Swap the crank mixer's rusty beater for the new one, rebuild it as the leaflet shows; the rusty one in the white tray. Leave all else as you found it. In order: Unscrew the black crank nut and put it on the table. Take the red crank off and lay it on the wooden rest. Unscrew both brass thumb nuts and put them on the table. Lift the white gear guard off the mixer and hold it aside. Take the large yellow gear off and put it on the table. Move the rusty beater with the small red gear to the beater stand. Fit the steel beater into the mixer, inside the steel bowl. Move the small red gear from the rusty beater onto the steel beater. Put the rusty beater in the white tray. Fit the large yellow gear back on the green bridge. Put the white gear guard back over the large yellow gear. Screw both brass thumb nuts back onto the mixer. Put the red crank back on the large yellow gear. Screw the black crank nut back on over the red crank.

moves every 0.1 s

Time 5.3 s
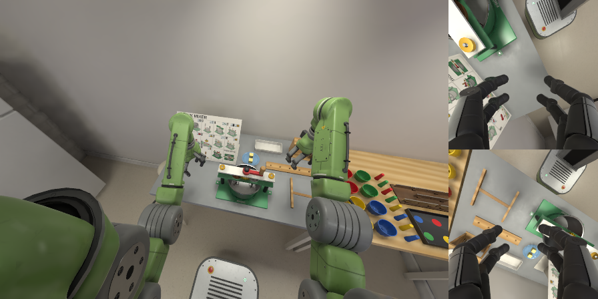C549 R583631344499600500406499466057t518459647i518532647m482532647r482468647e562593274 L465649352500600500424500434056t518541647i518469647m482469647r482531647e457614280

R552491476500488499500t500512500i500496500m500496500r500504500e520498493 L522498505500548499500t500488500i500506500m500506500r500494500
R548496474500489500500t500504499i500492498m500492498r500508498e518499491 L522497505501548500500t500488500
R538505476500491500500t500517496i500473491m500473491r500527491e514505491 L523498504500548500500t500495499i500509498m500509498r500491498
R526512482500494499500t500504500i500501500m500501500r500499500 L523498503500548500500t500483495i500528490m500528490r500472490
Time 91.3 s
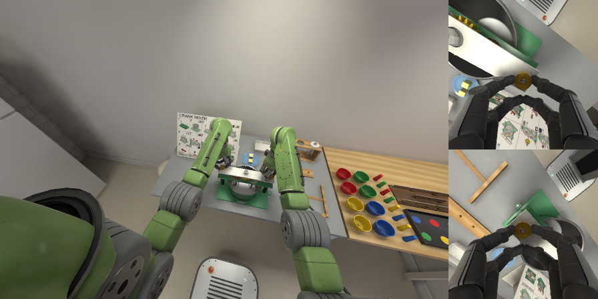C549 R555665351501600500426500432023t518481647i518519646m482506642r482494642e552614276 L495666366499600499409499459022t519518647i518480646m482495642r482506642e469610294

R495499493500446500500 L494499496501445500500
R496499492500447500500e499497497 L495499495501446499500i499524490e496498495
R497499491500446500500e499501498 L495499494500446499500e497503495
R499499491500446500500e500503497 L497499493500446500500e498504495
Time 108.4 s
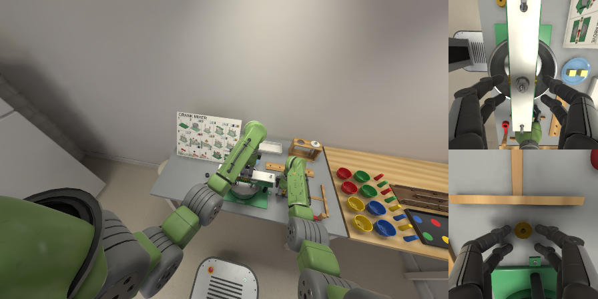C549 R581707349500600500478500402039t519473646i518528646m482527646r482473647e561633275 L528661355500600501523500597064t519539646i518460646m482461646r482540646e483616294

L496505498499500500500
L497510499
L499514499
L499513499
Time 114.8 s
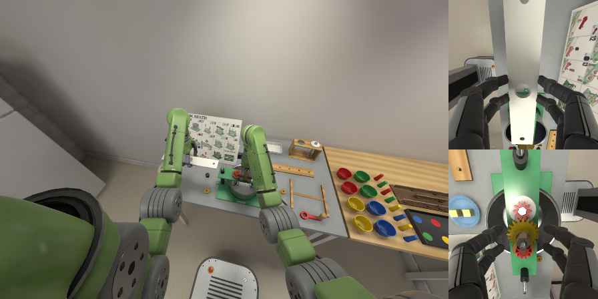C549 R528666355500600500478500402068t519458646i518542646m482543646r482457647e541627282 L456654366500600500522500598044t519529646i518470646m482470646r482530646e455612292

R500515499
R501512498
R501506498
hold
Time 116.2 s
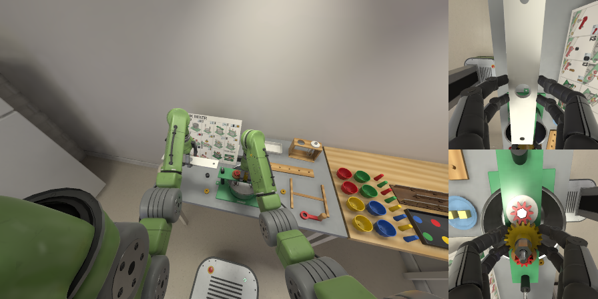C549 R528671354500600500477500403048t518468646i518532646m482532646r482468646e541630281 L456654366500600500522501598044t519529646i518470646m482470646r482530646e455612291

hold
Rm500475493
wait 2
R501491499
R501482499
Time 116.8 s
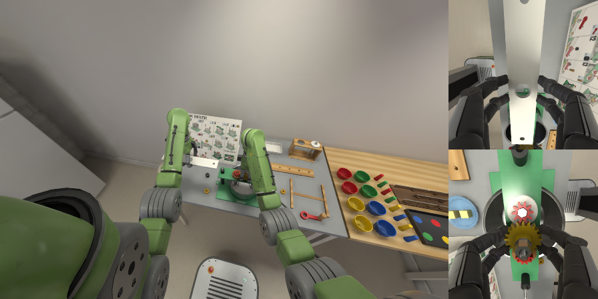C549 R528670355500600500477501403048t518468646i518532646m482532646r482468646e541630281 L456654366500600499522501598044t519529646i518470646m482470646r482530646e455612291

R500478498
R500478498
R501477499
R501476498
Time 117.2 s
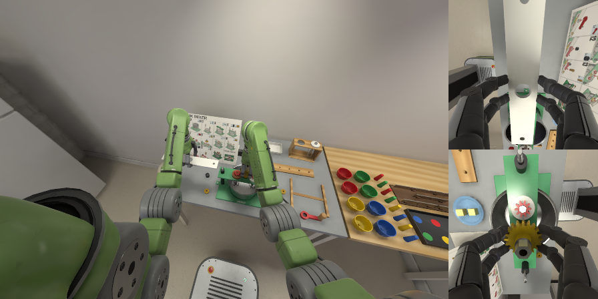C549 R528659355500600501477501403048t518468646i518532646m482532646r482468646e541625283 L456654366500600499522501598044t519529646i518470646m482470646r482530646e455612291

R502474496
R505472493
R513476482
R521483471
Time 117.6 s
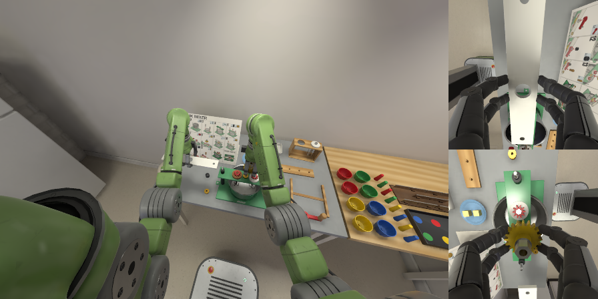C549 R532649349500600501477501403048t518468646i518532646m482532646r482468646e542615279 L456655366500600499522501598044t519529646i518470646m482470646r482530646e455612291

R531493462
R539504458
R543516461
R544525467
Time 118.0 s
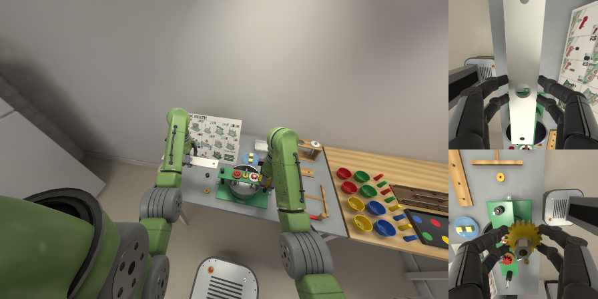C549 R546651335500600501477501403048t518468646i518532646m482532646r482468646e549617263 L456654366500600500522501598044t519529646i518470646m482470646r482530646e455612292

R543532475
R542538482
R539543488
R535547492
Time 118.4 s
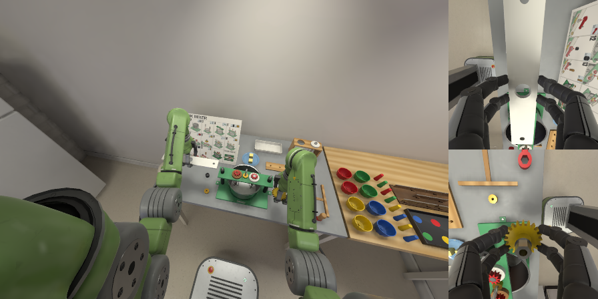C549 R566670326500600500477500403048t518468646i518532646m482532646r482468646e553629253 L456654366500600499522501598044t519529646i518470646m482470646r482530646e455612292

R530550495500499500500
R525552497
R518554498
R511553499
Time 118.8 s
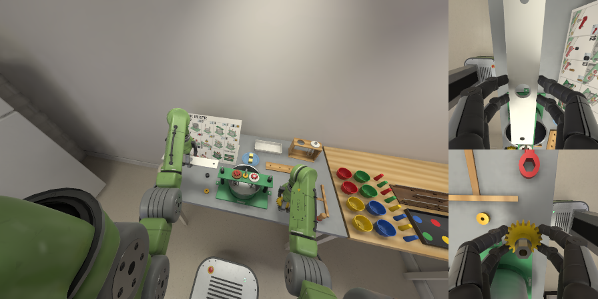C549 R575694325499600499478499402048t518468646i518532646m482532646r482468646e555639252 L456654366500600500522500598044t519529646i518470646m482470646r482530646e454612292

R505543499
R501532499
R499519499
R499509499
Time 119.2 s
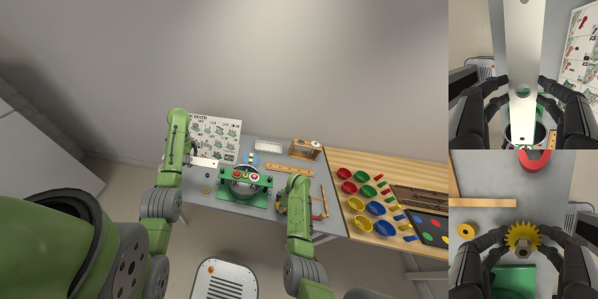C549 R576707325500600500478500402048t518468646i518532646m482532646r482468646e555643251 L456654366500600500522500598044t519529646i518470646m482470646r482530646e454612292

R500503499
hold
hold
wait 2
R499500499
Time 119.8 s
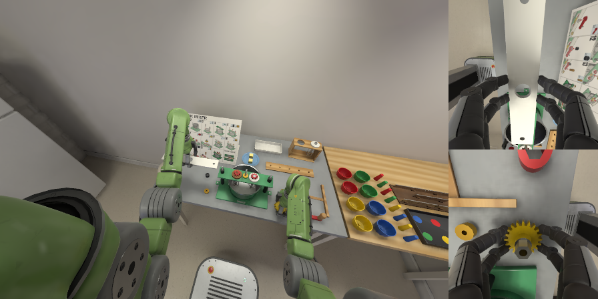C549 R576707325500600500478500402048t518468646i518532646m482532646r482468646e555643250 L456654366500600500522501598044t519529646i518470646m482470646r482530646e454612292

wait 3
Rt500509498i500486497m500487497r500513497
Rt500499500i500499500m500499500r500501500
Ri500501500m500501500r500499500
R500500499t500499500i500502500m500501500r500499500
Rt500499500i500502500m500502500r500498500
Rt500498500i500503500m500502500r500498500
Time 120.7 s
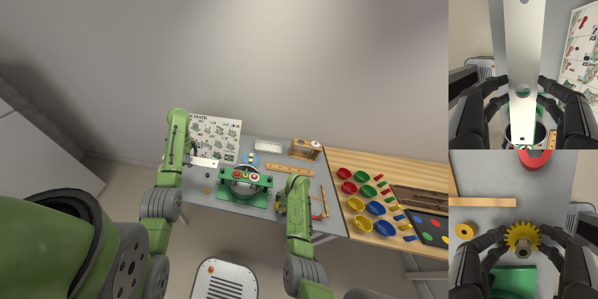C549 R576707325500600500478500402053t518465646i518535646m482534646r482465646e555643251 L456654366500600500522501598044t519529646i518470646m482470646r482530646e455612292

Rt500491500i500509500m500509500r500491500
Rt500492500i500510500m500511500r500490500
Ri500510500m500511500r500490500
Ri500507500m500508500r500493500
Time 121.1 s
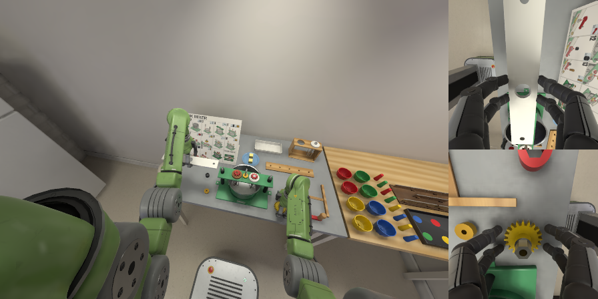C549 R576707325500600500478500402071t518458646i518544646m482544646r482456646e555643251 L456654366500600500522501598044t519529646i518470646m482470646r482530646e455612292

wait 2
Rm500501500r500499500
Ri500500501m500499500
Ri500499501m500498500r500501500
R500494499t500502500i500495500m500495500r500505500
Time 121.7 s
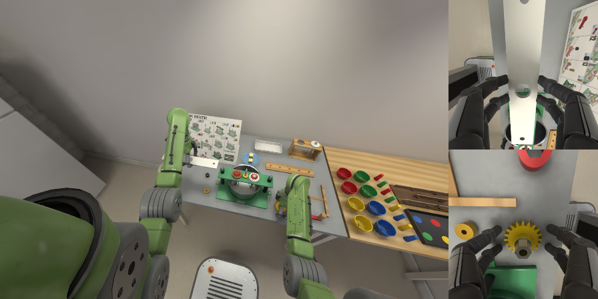C549 R576707325500600500478500402073t518457646i518546647m482546646r482454646e555643251 L456654366500600500522501598044t519529646i518470646m482470646r482530646e455612292

R499484499i500495500m500495500
R498470500i500495500m500495500r500505500
R495457500t500504500i500496500m500495500r500505500
R491450499t500510499i500487499m500487499r500513499
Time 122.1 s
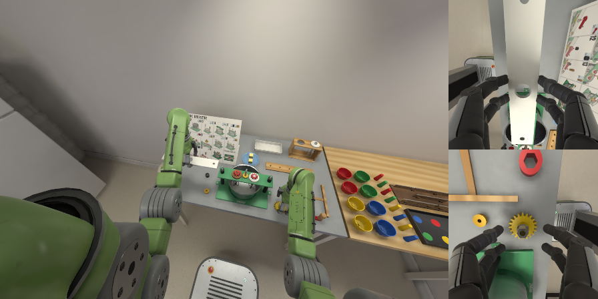C549 R574692325500600501478501402063t518461646i518540647m482540646r482460646e555641250 L456654366500600499522501598044t519529646i518470646m482470646r482530646e454612292

R486446500t500499500i500499500m500500501r500501500
R479446501t500497500m500503500r500497500
R473448503
R468453504
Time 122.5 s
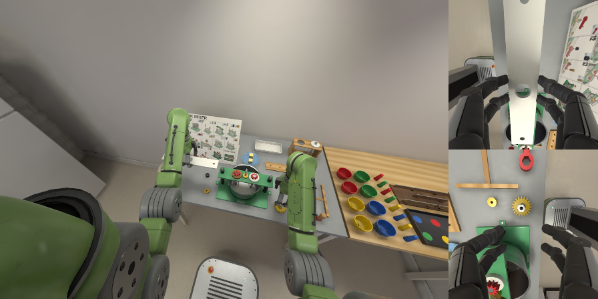C549 R565670327500600501478501402063t518460646i518539647m482540646r482460646e554633253 L456654366500600499522501598044t519529646i518470646m482470646r482530646e455612292

R463456506m500501500
R459461510
R456468515
R453476521
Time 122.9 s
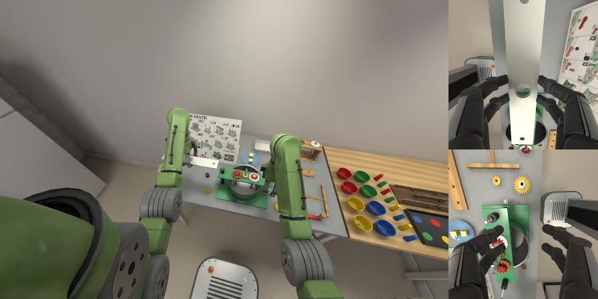C549 R546654333500600500478500402064t518460646i518540647m482541646r482460646e550621259 L456654366500600500522500598044t519529646i518470646m482470646r482530646e455612292

R453484526
R454493531
R457502535
R461513535
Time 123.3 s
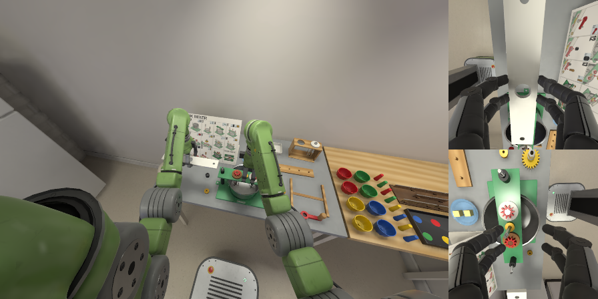C549 R526653347500600499478499402064t518460646i518540647m482541646r482460646e542617274 L456654366500600500522500598044t519529646i518470646m482470646r482530646e455612292

R467523533
R476529526
R486531516
R494526506
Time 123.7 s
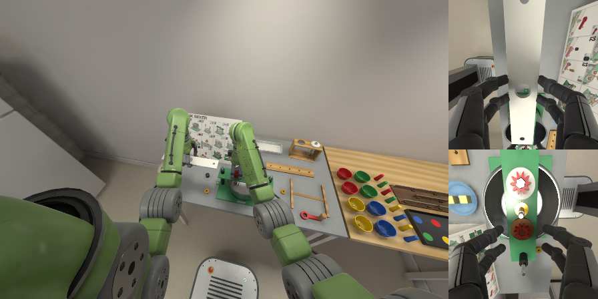C549 R517666357500600499478499402064t518460646i518540647m482541646r482460646e536622284 L456655366500600500522500598044t519529646i518470646m482470646r482530646e455612291

R500517501
R502508499
hold
L501499499
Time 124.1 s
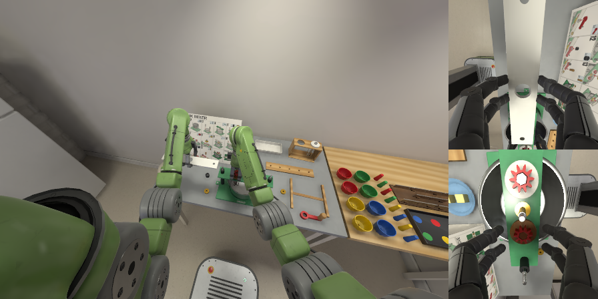C549 R516669357500600500478500402064t518460646i518540647m482541646r482460646e536625285 L456654366500600500522500598044t519529646i518470646m482470646r482530646e455612292

R501500499
hold
Re500478498
hold
R502499498
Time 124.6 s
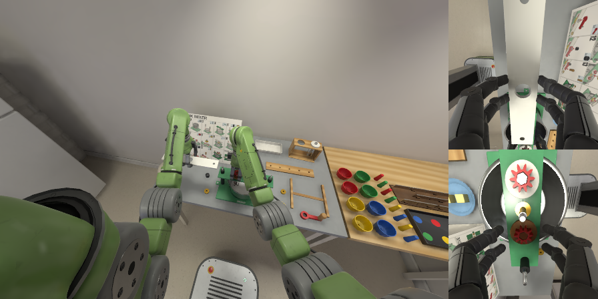C549 R517669357500600500478500402064t518460646i518540647m482541646r482460646e536625284 L456655366500600499522501598044t519529646i518470646m482470646r482530646e455612291

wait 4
R501499498
hold
hold
hold
R501500498t500505500i500495500m500495500r500505500
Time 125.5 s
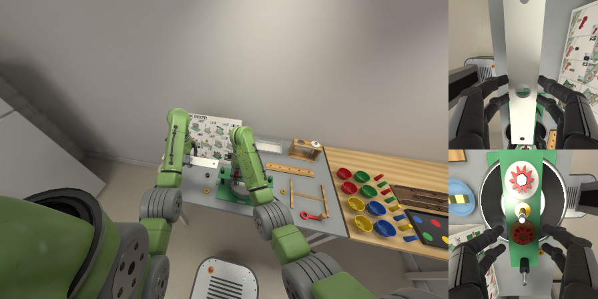C549 R517669357500600500478500402064t518460646i518540647m482541646r482460646e536625284 L456654366500600500522501598044t519529646i518470646m482470646r482530646e455612291

R502502498
R502504498500500499500t500505500i500495500m500495500
R501504498t500504500i500496500m500495500r500505500
R501504499500500500500t500504499i500494499m500494499r500506499
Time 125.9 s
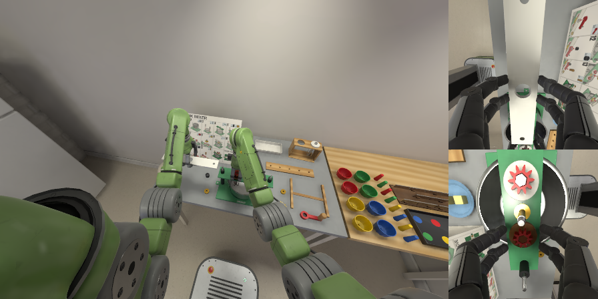C549 R517671357501600500478500402052t518466646i518534647m482535646r482465646e536626284 L456654366500600500522501598044t519529646i518470646m482470646r482530646e455612291

R501504499t500501500i500498500m500499500r500501500
R501504498t500504500i500494500m500495500r500505500
R500504498t500499501i500501501m500500501r500500501
R501504498i500501500
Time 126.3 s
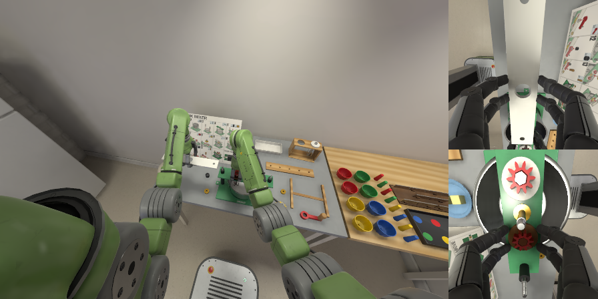C549 R517673357500600500478500402046t518468646i518531647m482531647r482469646e536627284 L456654366500600500522501598044t519529646i518470646m482470646r482530646e455612291

R501503499
R501503499m500501500r500499500
hold
hold
Rt500505500i500495500m500495500r500505500
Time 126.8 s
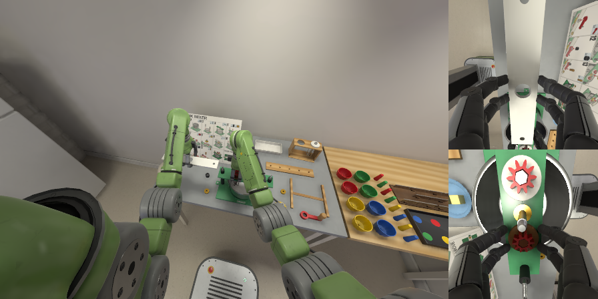C549 R517674357500600500478500402049t518467647i518532646m482532646r482468646e536627284 L456654366500600500522500598044t519529646i518470646m482470646r482530646e455612292

Rt500511500i500489500m500489500r500511500
Rt500512500i500488500m500488500r500512500
Rt500505500i500496500m500495500r500504500
Rt500505497i500492497m500492497r500508497
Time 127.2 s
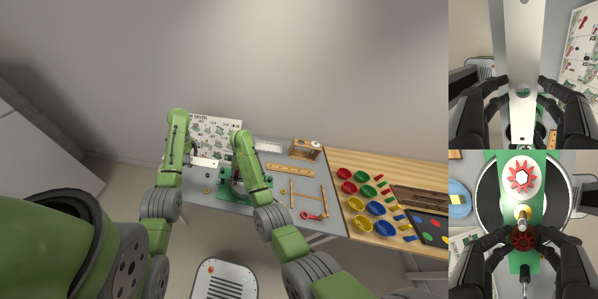C549 R517674357500600500478500402037t519474648i518527647m482528647r482473647e536627284 L456654366500600500522500598044t519529646i518470646m482470646r482530646e455612292

Rt500511495i500483494m500482494r500517494
Rt500515494i500477491m500476491r500523491
Ri500478492m500477492
Ri500479493
Rm500478493r500522493
hold
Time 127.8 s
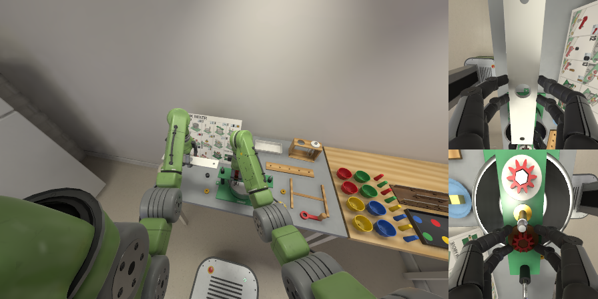C549 R517674357500600500478500402034t519476646i518525646m482526646r482474646e536627284 L456654366500600500522500598044t519529646i518470646m482470646r482530646e455612292

hold
R501492498
R501482498
R500476499
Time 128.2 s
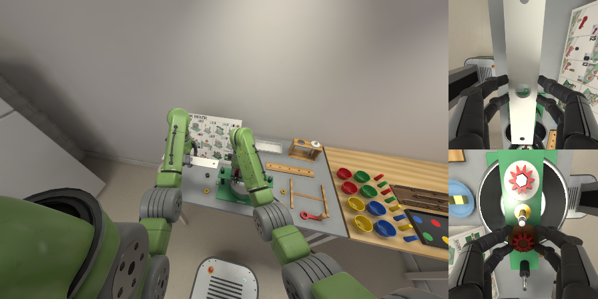C549 R517669357500600500478500402034t519476646i518525646m482526646r482474646e536626284 L456655366500600499522501598044t519529646i518470646m482470646r482530646e455612291

R500475498
R501471498
R501466498
R501456499
